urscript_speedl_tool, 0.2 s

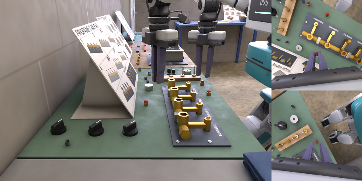R 264 264 819, 0 100 0, 77 0 -64, 28. L 69 237 690, -1 100 0, 53 1 -85, 13. Base. Camera 316, -1 37 93, 100 3 0

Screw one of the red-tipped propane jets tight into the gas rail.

speedl(in_tool([0.000, 0.000, 0.000, 0.00, 0.00, 0.00]), a=5) # right
rq_move(200) # right
speedl(in_tool([0.033, 0.243, -0.019, 0.01, -0.01, -0.97]), a=5) # left
rq_move(255) # left
set_base([0.000, 0.000, 0.00])
